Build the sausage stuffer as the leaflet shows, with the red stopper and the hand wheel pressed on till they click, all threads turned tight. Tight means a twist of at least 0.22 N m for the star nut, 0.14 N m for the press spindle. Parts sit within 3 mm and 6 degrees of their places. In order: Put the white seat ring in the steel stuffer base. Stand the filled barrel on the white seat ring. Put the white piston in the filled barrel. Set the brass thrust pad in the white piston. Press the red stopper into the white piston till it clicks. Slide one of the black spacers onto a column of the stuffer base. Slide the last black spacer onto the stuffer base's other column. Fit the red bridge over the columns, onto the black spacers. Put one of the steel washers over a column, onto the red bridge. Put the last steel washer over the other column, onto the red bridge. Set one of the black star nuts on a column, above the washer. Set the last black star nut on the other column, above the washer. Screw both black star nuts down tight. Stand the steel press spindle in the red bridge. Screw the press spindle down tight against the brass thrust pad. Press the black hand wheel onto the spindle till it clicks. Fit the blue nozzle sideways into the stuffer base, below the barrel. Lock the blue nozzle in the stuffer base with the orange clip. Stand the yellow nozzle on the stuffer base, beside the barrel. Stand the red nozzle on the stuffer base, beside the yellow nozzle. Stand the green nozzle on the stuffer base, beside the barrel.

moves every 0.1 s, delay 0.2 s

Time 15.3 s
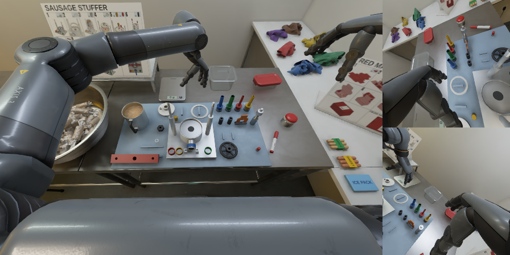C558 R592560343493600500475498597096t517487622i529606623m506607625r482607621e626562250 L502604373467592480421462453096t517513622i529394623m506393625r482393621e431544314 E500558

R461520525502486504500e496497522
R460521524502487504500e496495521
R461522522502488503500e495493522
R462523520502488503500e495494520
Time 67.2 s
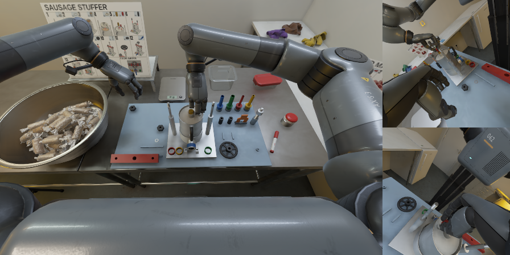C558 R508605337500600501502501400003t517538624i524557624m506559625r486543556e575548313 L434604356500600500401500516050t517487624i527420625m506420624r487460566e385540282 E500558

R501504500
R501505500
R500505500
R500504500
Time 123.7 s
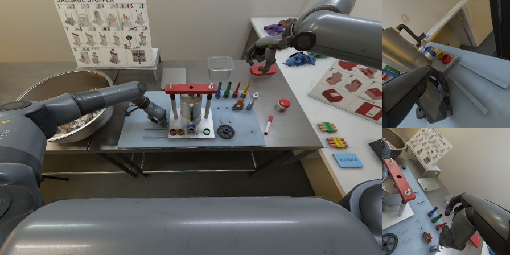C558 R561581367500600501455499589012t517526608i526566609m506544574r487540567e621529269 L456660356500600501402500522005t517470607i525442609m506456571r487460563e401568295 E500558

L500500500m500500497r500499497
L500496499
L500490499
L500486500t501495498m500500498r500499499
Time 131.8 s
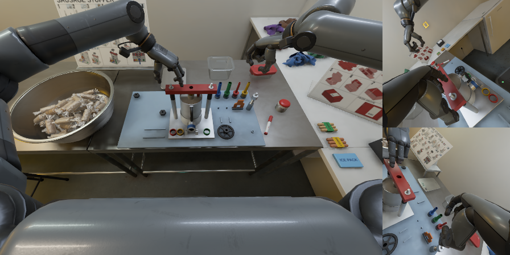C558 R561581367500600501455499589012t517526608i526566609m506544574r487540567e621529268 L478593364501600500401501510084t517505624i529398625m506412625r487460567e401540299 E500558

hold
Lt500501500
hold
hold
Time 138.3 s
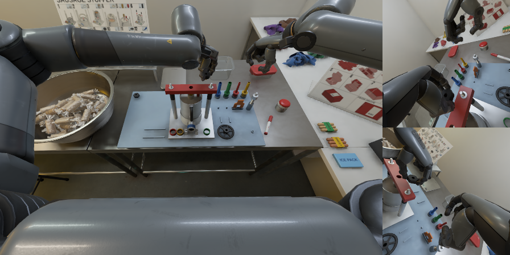C558 R561581367500600501455499589012t517526608i526566609m506544574r487540567e621529268 L517587366500600501441501419028t517476623i525432625m506432624r486457556e418535309 E500558

hold
hold
hold
hold
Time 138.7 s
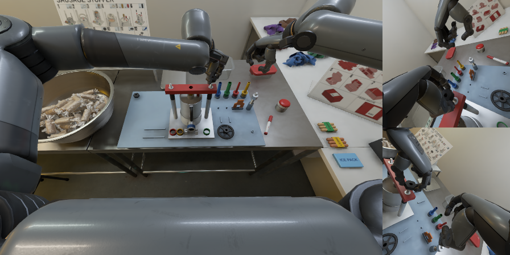C558 R561581367500600501455499589012t517526608i526566609m506544575r487540567e621529268 L521588363500600501441501419028t517476623i525432625m506432624r486457556e421534310 E500558

hold
hold
L500502499
L500503499
L500505499
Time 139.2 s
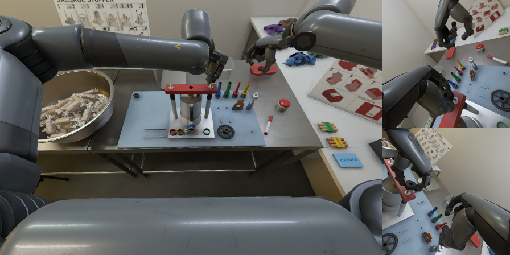C558 R561581367500600501455499589012t517526608i526566609m506544575r487540567e621529268 L521588363500600501441501419028t517476623i525432625m506432624r486457556e421534310 E500558

L500505500
L500505500
L500504500
L500505500
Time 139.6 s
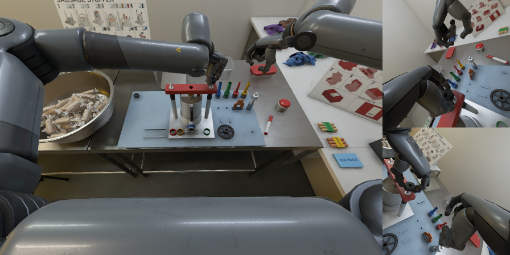C558 R561581367500600501455499589012t517526608i526566609m506544574r487540567e621529268 L521590363500600501441501419028t517476623i525432625m506432624r486457556e421536310 E500558

L500505500
L500505500
L500504500
L500503500
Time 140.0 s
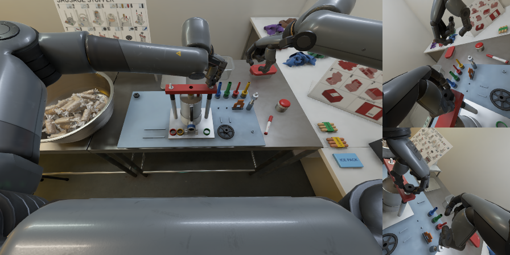C558 R561581367500600501455499589012t517526608i526566609m506544574r487540567e621529268 L521592363500600501441501419028t517476623i525432625m506432624r486457556e422537311 E500558

L500502500
hold
hold
L500500500t500492498i500504499m500505498
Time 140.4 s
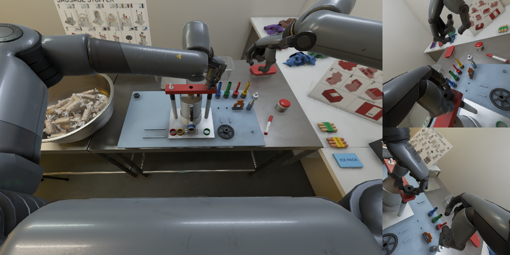C558 R561581367500600501455499589012t517526608i526566609m506544574r487540567e621529268 L521594363500600501441501419029t517477623i525433625m506432624r486457556e422537311 E500558

L500499500t501500500i500500501m500501500
Lt500501500i500499500m500499500
L499497500
L498490500t499500500i500499500m500499500
L496482503t500501500i500498500m500498500
L485484512500498500500t500507500i501491500m500492500r500501503
L473492521499496500500i501491500m500492500r500501505
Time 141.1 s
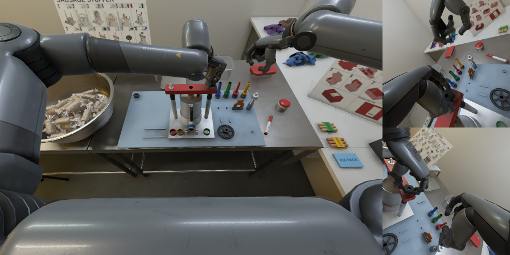C558 R561581367500600501455499589012t517526608i526566609m506544574r487540567e621529268 L521591363500600501441501419032t517479624i526430625m506430625r486457556e421536310 E500558

L462499528499495499500t500505500m500494500r500500506
L456504531500494499500r500501506e482500492
L453510530500494500500r500501505e481501491
L454514526500494500500r500501504e482504491
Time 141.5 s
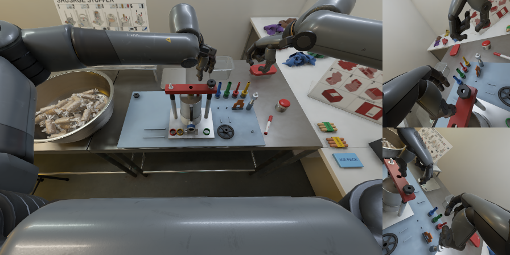C558 R561581367500600501455499589012t517526608i526566609m506544575r487540567e621529268 L508588373501600500446501416047t517485624i526422625m506422625r487458562e414535307 E500558

L454521522500494500500
L454526518500494501500
L455530514500494501500
L456532512500494500500
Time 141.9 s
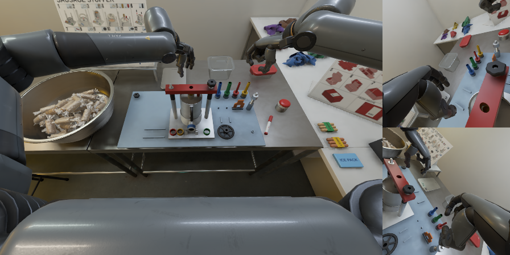C558 R561581367500600501455499589012t517526608i526566609m506544574r487540567e621529268 L488595384501600500454501411048t517486624i526421625m506422625r487459566e406538303 E500558

L456533511500494500500
L457533510501494500500e488510491
L457533510501494500500
L456532510500494500500
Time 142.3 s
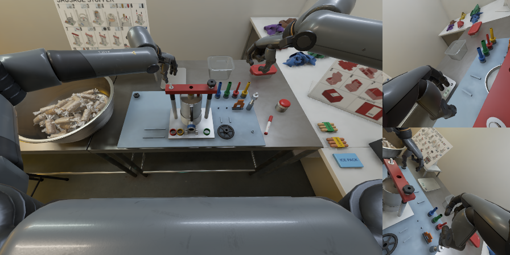C558 R561581367500600501455499589012t517526608i526566609m506544574r487540567e621529268 L470609389500600500462500408048t517486624i526421625m506422625r487459567e400544299 E500558

L455532511500494500500
L455531513500494500500
L455530514500494500500
L455529515500494500500
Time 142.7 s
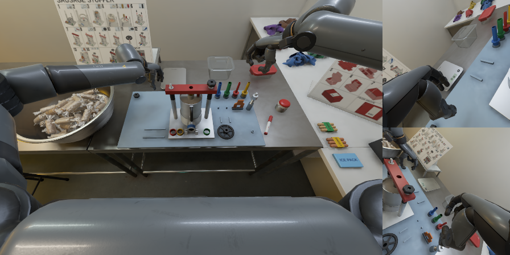C558 R561581367500600501455499589012t517526608i526566609m506544574r487540567e621529268 L450623394500600500470500405048t517486624i526421625m506422625r487459567e397550296 E500558

L455529515501494500500e504513503
L455528515501494500500e507512505
L456527515500494500500
L460526514500494500500
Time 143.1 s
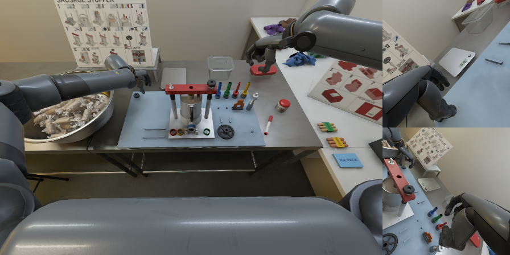C558 R561581367500600501455499589012t517526608i526566609m506544574r487540567e621529268 L433634399501600500477500403048t517486624i526421625m506422625r487459567e398554297 E500558

L469523511
L479518508501497501500
L489509504
hold
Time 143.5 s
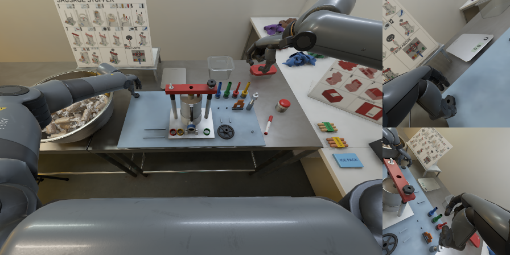C558 R561581367500600501455499589012t517526608i526566609m506544574r487540567e621529268 L416646405501600500485500401048t517486624i526421625m506422625r487459567e405563300 E500558

L500499500
L500500500
hold
hold
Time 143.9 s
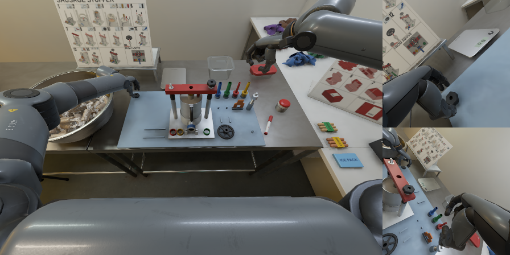C558 R561581367500600501455499589012t517526608i526566609m506544574r487540567e621529268 L414648406500600501486501401048t517486624i526421625m506422625r487459567e405563300 E500558

L501506500
L501512500t500497500i500503500m500503500
L501515500499499500500t500495500i499506500m500505500
L500514500t500495500m500505500
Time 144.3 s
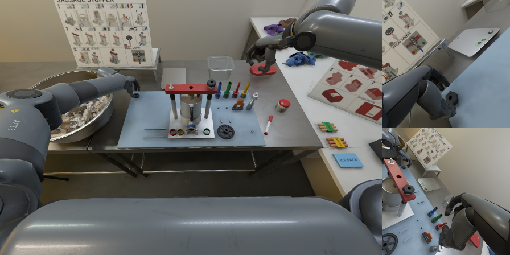C558 R561581367500600501455499589012t517526608i526566609m506544574r487540567e621529268 L414650406500600501486501401047t517485624i526422625m506422625r487459567e407565300 E500558

L500509500t500495500i499506500m500505500
Lt500496500i499506500m500505500
Lt500496500i499507500m500505500
Lt500496500i499507500m500505500
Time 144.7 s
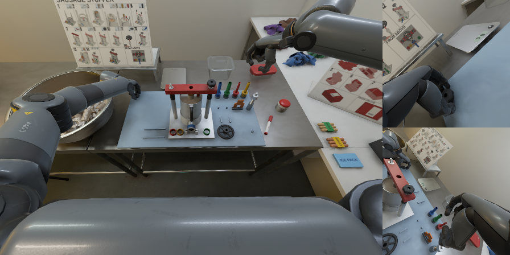C558 R561581367500600501455499589012t517526608i526566609m506544574r487540567e621529268 L414654406500600500487500401033t517479624i526430625m506429625r487459567e409568301 E500558

Lt500501500i500502500m500505500
Lt501494499i500504499m500502499
Lt501486497i500506498m500504498r500500497
Lt501482496i499507497
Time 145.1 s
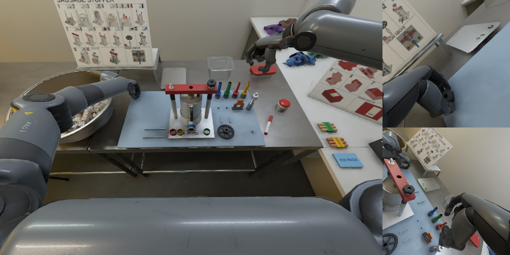C558 R561581367500600501455499589012t517526608i526566609m506544574r487540567e621529268 L414654406500600500487500401030t517480624i525434625m506433625r487459567e409568301 E500558

Lt501484497m500505498r500500497
Lt502484497i499510498m500507498r500500497
Li499510498m500508498r500500497
Lt502484496m500508497r500500497
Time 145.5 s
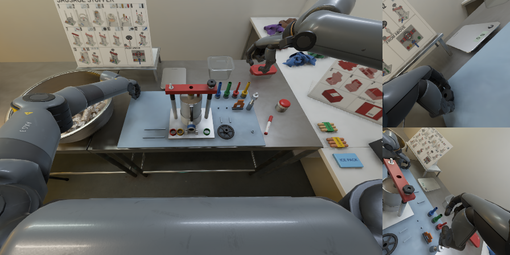C558 R561581367500600501455499589012t517526608i526566609m506544574r487540567e621529268 L414654406500600500487500401028t516477623i525433625m506432624r487459563e409568301 E500558

Ri500500501 Lt502483496r500500497
Rt500498504i500504506m500500505
Rt500488512i501516514m500506523 Lr500499497
Rt500473515i502531514m500529543
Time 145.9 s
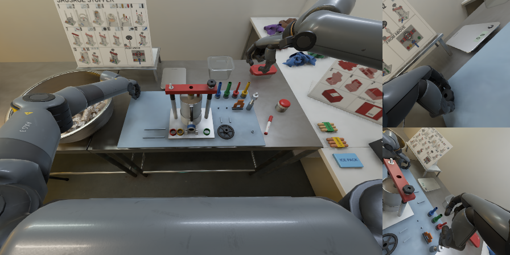C558 R561581367500600501455499589012t517526608i526566609m506544575r487540567e621529268 L414654406500600500487500401028t516477624i525434625m506433624r487459559e409568301 E500558

Rt500466509i503530508m500554542
Ri502522500m500552524 Lr500499499
Rm500537506
Rt500494499
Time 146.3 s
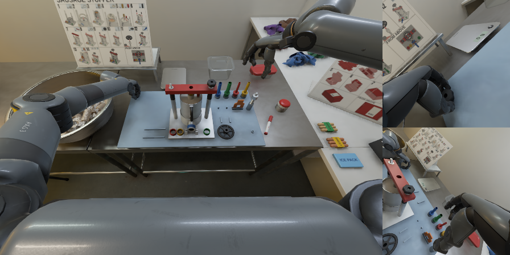C558 R561581367500600501455499589087t517493623i529602624m506591625r487540567e621529268 L414654406500600500487500401028t516477624i525434625m506433624r487458557e409568301 E500558

hold
hold
hold
R497499499500496500500t500503501i499493501m500497500 L503490498
R494498499500492500500t500508502i499487501m500491500 L508480495
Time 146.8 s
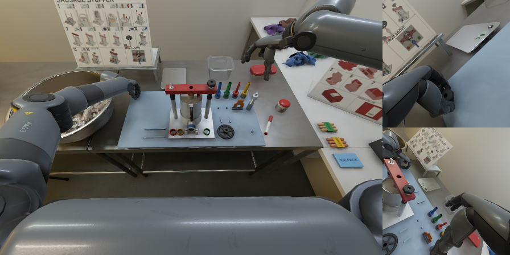C558 R561581367500600501455499589096t517487622i529606623m506607624r487540567e621529268 L414654406500600500487500401028t516477624i525434625m506433624r486458556e409568301 E500558

R490497499500488500500t500511502i499485501m500488500 L516471489
R487496498500484500500t500510501i499487500m500488500 L524467483e474471488
R485496497500482500500t500511500i499487500m500488500 L528464480
R486495498500482500500t500510500i499489500m500488500 L530463480
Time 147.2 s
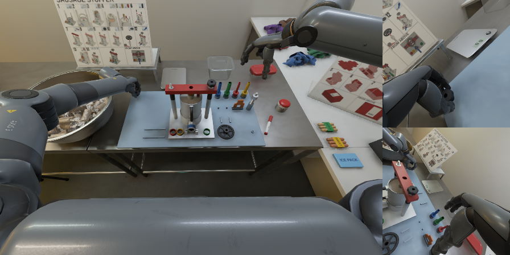C558 R558580366500600501443500582081t517496624i528591625m506596624r487540567e620530271 L419645403500600500487500401028t516477624i525434625m506433624r486458556e400559297 E500558

R486496498500481500500t500511500i499495500m500488500 L530461480
R486495499500481500500t500511500i500497500m500495500e494500512 L529460481
R485496498500481500500m500495500 L528459482
R485496498500482500500t500501500i500497500m500498500r500500499 L527458484
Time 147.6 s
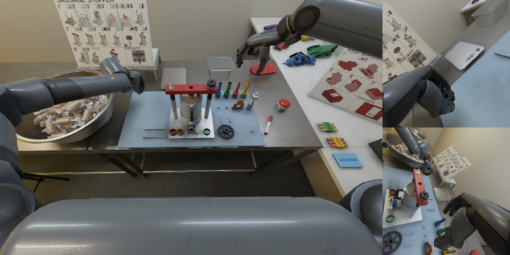C558 R551579365500600501423500564055t517509624i527580625m506582624r487540567e618531276 L431629394500600501487501401028t516477624i525434625m506433624r486458556e392550292 E500558

R485497498500482500500t500499500i500499500r500500501 L526457485e496478495
R486498499500482500500t500500499r500500501 L525457486499499500500e499478498
R485498499500481500500t500506500i500498500m500498500r500500499 L526457485e499480497
R485500498500481500500t500501500i500501500m500499500r500500499 L528459484e500484498
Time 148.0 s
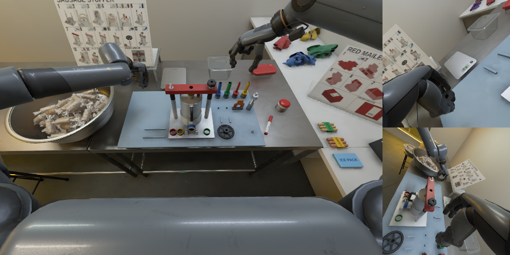C558 R545577365500600501409500540049t517513624i526578625m506579624r487540567e615532282 L443611387500600501487501401028t516477624i525434625m506433624r486458556e390541289 E500558

R485501498500482500500t500501500 L531463481e502486500
R485500499500482500500t500499500r500500501 L534468478e503486501
R486502499500481500500 L537475474e505489503
R486503499500481500500 L539481473500500500500e507493506
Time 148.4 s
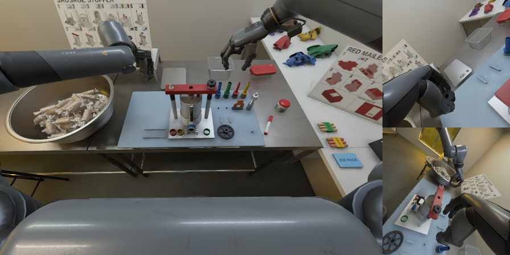C558 R539577364500600501401500514046t517515624i526578625m506578624r487540566e610535290 L455595380500600500488500401028t516477624i525434625m506433624r486458556e391535289 E500558

R486505499500482500500 L539487472e507495507
R486506499499482500500 L537493473e510497510
R486506499500482500500 L529499479e509499509
R486507500500482500500 L520503486
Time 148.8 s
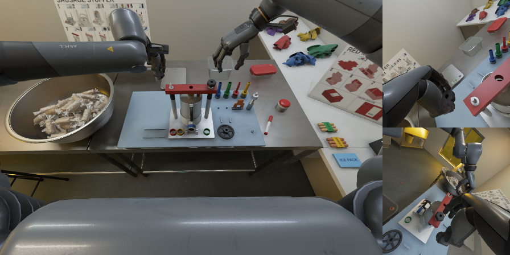C558 R532579364500600501401500486046t517515624i526579625m506578624r487540567e603537297 L471587368500600501489501401028t516477624i525434625m506433624r486458556e394532292 E500558

R487508500500482500500 L509503493
R487508500500481499500 L502501497
R488509499500481499500
R488510499500482500500e479502513
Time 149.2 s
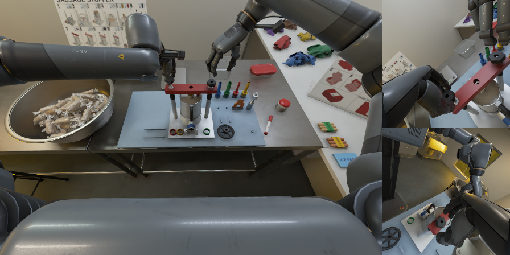C558 R527582363500600501409500460046t517515624i526579625m506578624r487540567e594540304 L479588363500600501488501401028t516477624i525434625m506433624r486458556e395532294 E500558

R490510499500483500500 L500500500
R492510499500483500500 Lt503482496i499510497
R495509500500486500500
R497507500500491500500
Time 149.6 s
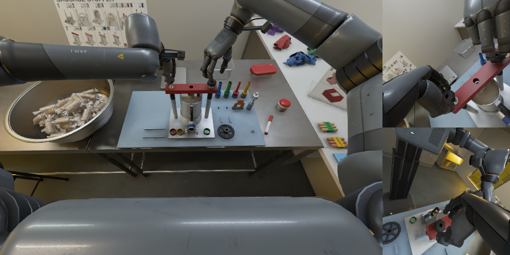C558 R522585363500600500423500437046t517515624i526579625m506578624r487540567e586542309 L479587363500600500488500401028t516477624i525434625m506433624r486458556e396532294 E500558

R498503500500496500500
R500501499
hold
hold
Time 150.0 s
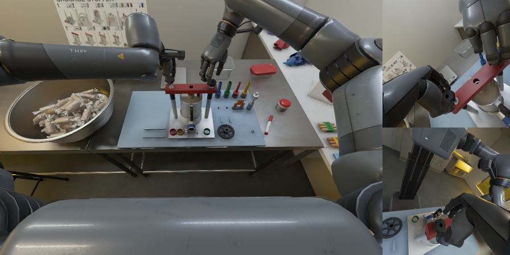C558 R521588363500600500431500428046t517515624i526579625m506578624r487540567e583543310 L479587363500600500488500401027t517477624i525434625m506433624r486458556e396532293 E500558

R500500500
L499501501
L499502501
L499504501
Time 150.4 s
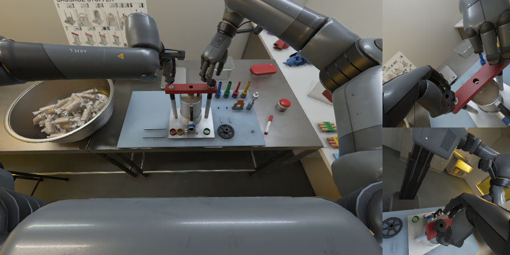C558 R521588363500600500431500428046t517515624i526579625m506578624r487540567e583543310 L479588363500600500488500401027t517477624i525434625m506433624r486458556e395532293 E500558

L500505500
L500505500
L500500500t501482495m500507498
hold
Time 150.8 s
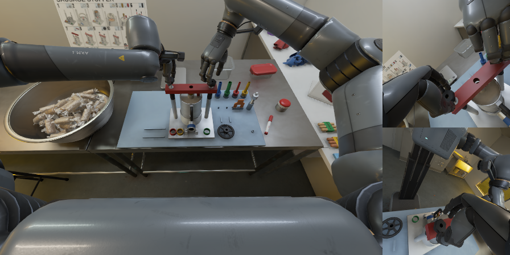C558 R521588363500600500431500428046t517515624i526579625m506578624r487540567e583543310 L479589364500600501488501401027t517477624i525434625m506433624r486458556e396533294 E500558

L500500500
hold
hold
hold
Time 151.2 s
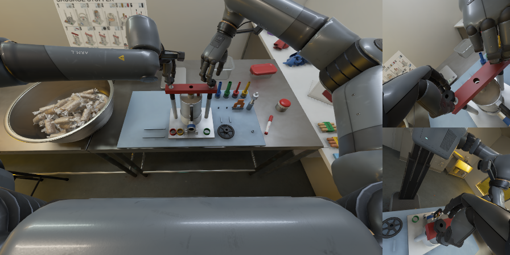C558 R521588363500600500431500428046t517515624i526579625m506578624r487540567e583543310 L479589363500600500488500401027t516477623i525434625m506432624r486458556e395533294 E500558

L500497500
L500494500
L500494500
hold
hold
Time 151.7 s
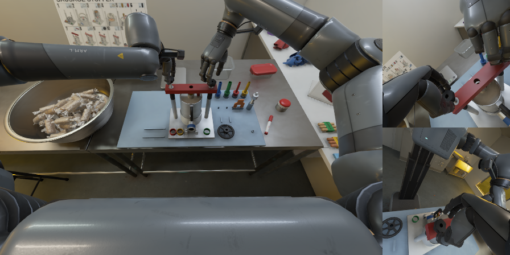C558 R521588363500600500431500428046t517515624i526579625m506578624r487540567e583543310 L479587363500600500488500401027t516477623i525434625m506432624r486458556e395532293 E500558

hold
L500500500
L500502501
L500503501
L500505500
L500505500
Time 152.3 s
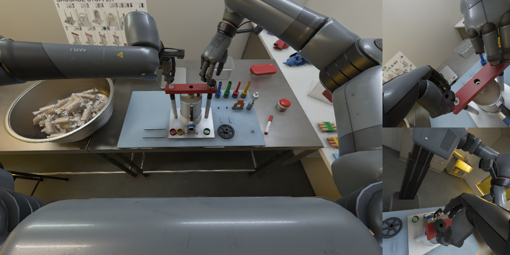C558 R521588363500600500431500428046t517515624i526579625m506578624r487540567e583543310 L479587363500600500488500401027t516477623i525434625m506432624r486458556e396532294 E500558

L500505500
L500504500
L500500500
hold
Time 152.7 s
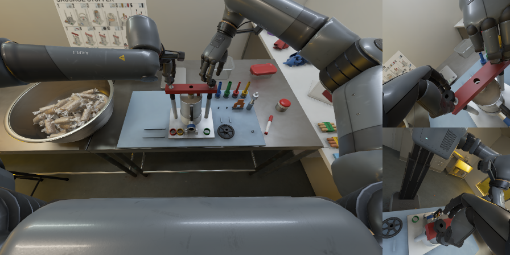C558 R521588363500600500431500428046t517515624i526579625m506578624r487540567e583543310 L479589364500600501488501401027t516477623i525434625m506432624r486458556e396533294 E500558

hold
Lt503482496
hold
hold
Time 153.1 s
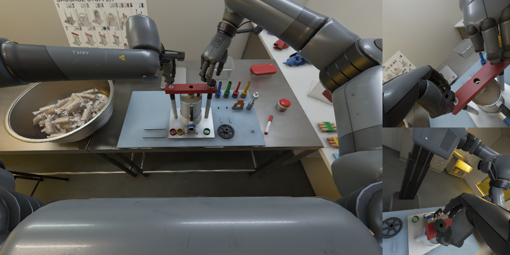C558 R521588363500600500431500428046t517515624i526579625m506578624r487540567e583543310 L479589364500600500488500401027t516477623i525434625m506432624r486458556e396533294 E500558

L500497500
L500494499
L500494499
hold
